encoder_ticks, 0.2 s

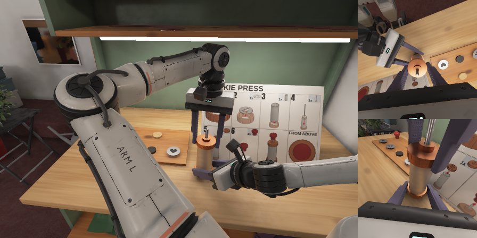R joints 93 -16 -105 84 -141 49 -101, 451 312 21, 53 61 -58, 76 -66 0, 63. L joints -49 126 62 96 114 -95 -145, 451 313 138, 0 0 -100, 4 100 0, 62. Torso joints 277. Base. Camera -8 272 492, 83 24 -51, 27 -96 -1
3101,1861,856,3003,440,2611,896,63,1494,3485,2758,3142,3344,970,401,62,277,0,0,2048

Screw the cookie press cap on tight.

3101,1867,856,3007,439,2598,889,53,1492,3486,2759,3141,3343,968,384,53,277,0,0,2048
